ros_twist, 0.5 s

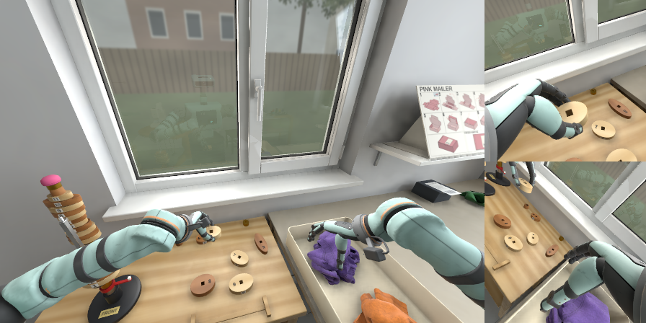R 461 -199 222, -10 18 -98, 87 50 0, 77, tips 12 -5 105, 18 84 105, 4 84 105. L 512 122 217, 17 -49 -86, -95 -32 0, 38, tips 13 -14 105, 18 -64 106, 3 -65 105. Base. Head 3 18. Camera 163 4 628, 90 5 -44, 5 -100 -1

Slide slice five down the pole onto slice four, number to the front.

right_twist: {linear: {x: 0.000, y: 0.001, z: 0.000}, angular: {x: 0.00, y: 0.00, z: 0.00}}
right_gripper: {position: 0.077}
right_thumb: {thumb_x: 0.000, thumb_y: 0.000, thumb_z: 0.000}
right_index: {index_x: 0.000, index_y: 0.000, index_z: 0.000}
right_middle: {middle_x: 0.000, middle_y: 0.000, middle_z: 0.000}
left_twist: {linear: {x: -0.039, y: 0.223, z: 0.145}, angular: {x: -0.01, y: 0.00, z: 0.06}}
left_gripper: {position: 0.023}
left_thumb: {thumb_x: 0.000, thumb_y: 0.000, thumb_z: 0.000}
left_index: {index_x: 0.000, index_y: 0.000, index_z: 0.000}
left_middle: {middle_x: 0.000, middle_y: 0.000, middle_z: 0.000}
cmd_vel: {linear: {x: 0.000, y: 0.000}, angular: {z: 0.000}}
head: {pan: 0.00, tilt: 0.00}
